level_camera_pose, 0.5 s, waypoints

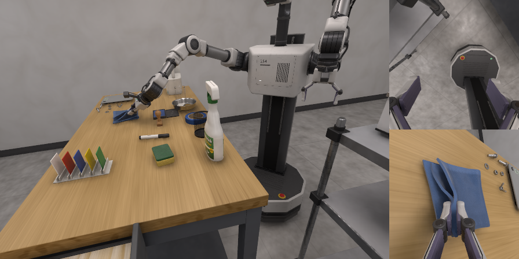R -380 377 1013, -75 59 31, -16 -61 77, 5. L 477 292 752, 0 100 0, -83 0 55, 96. Camera 1339, -3 45 89, 100 7 0
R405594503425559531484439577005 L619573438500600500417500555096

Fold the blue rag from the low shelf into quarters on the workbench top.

R405596502425559532484438577000
